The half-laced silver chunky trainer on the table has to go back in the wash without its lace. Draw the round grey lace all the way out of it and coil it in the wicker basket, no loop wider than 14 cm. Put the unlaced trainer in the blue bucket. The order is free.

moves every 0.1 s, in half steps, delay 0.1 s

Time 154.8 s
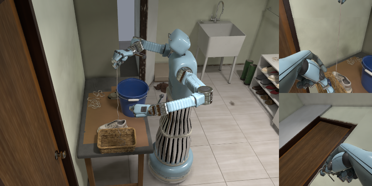C538 R463703573457580457454440434000t518584625i519594627m506570579r490565558l478562551e498714689 L503759536518581556597493479030t517449628i516373627m507431582r491437571l479439563e599719528

R500536457505502497500
R510536459504500497500
R519536462504500497500
R526536468506500499500
R535534473506500499500
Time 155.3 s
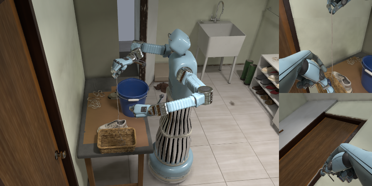C538 R465713561460583462452445432000t518584625i519594627m506570579r490565558l478562551e499717678 L503759536518581556597493479030t517449628i516373627m507431582r491437571l479439563e599719528

R541536482505500497500
R543536491505500497500
R544538504505500497500e500500500
R544538514505500497500e498502509
R539536523505500497500
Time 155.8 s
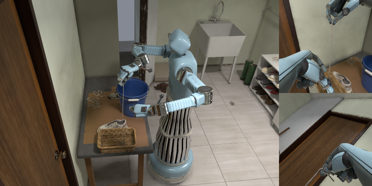C538 R476724559461586466450450429000t518584625i519594627m506570579r490565558l478562551e499719676 L503759536518581556597493479030t517449628i516373627m507431582r491437571l479439563e599719528

R534538528507500496500
R525538534507500496500
R518538539507500495500
R512536540507500495500
R505534538505500497500
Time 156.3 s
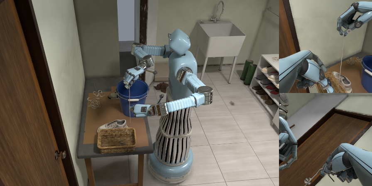C538 R484735568464589471449456426000t518584625i519594627m506570579r490565558l478562551e497723682 L503759536518581556597493479030t517449628i516373627m507431582r491437571l479439563e599719528

R502528532505500497500
R500520529
R496512523
R493504518502500500500
R498500509
